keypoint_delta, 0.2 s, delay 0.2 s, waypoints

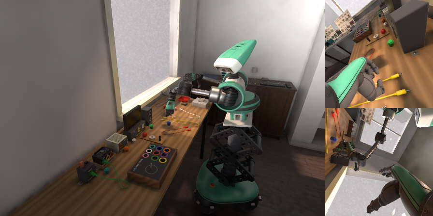R 198 451 1651, -99 13 -9, 4 -35 -94, 96, tips 15 -12 123, 21 106 124, 4 106 125, -13 107 122, -28 104 102. L 42 699 1376, -9 100 2, 19 0 98, 7, tips 17 -31 106, 18 -63 108, 6 -43 74, -10 -40 67, -22 -39 60. Base. Camera 746, 0 41 91, 100 0 0

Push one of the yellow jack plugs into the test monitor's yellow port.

R500501501500500499500499499t500500500i500500500m500500500r500500500l500500500 L482546502501500505499500497t500500500i500500500m499500499r500500499l501500500 B500500500
